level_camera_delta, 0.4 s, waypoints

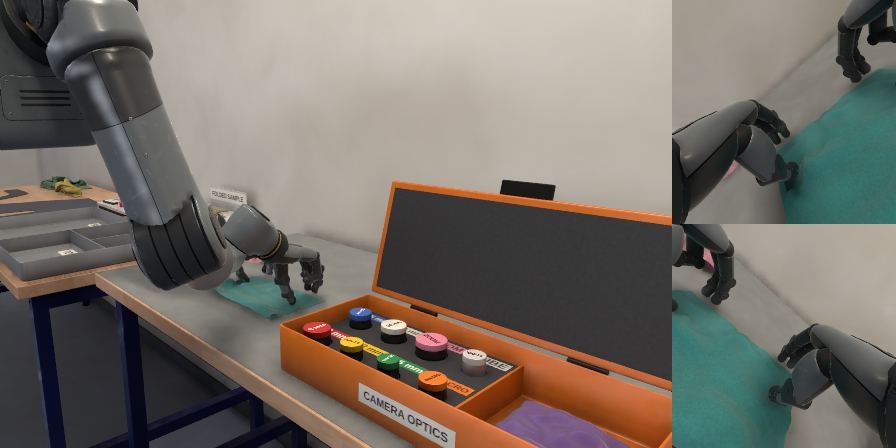R -74 373 1061, 16 97 18, 64 -24 73, 40, tips 17 19 123, 26 75 125, 6 75 125, -13 40 67. L -186 373 1189, 20 97 14, -78 25 -57, 39, tips 16 -19 123, 26 -75 124, 6 -75 124, -13 -40 66. Camera 397, 0 21 98, 100 0 0

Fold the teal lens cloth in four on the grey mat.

R508501508500500500501t500500500i500500500m500501500r500500500 L507502508500500500501t501501501i500500500m500501500r500500500
